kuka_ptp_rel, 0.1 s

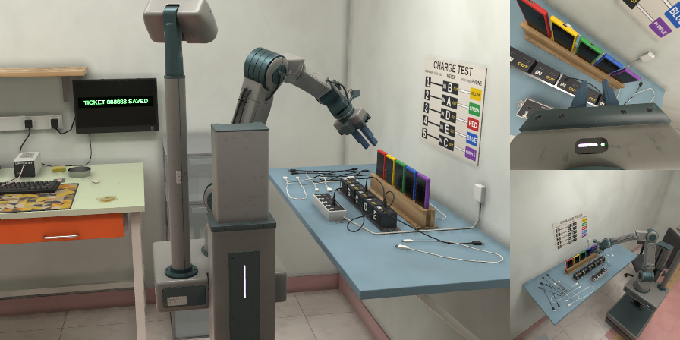R joints -48 -14 -98 111 -57 46 32, 245 -490 238, -3 -65 -76, -79 -45 41, 27. Torso joints 409. Base. Camera -1646 242 670, 95 -18 -25, -18 -98 0

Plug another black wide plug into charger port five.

PTP_REL {A1 3.17, A2 -0.80, A3 1.89, A4 0.36, A5 -1.11, A6 -0.56, A7 -6.59}
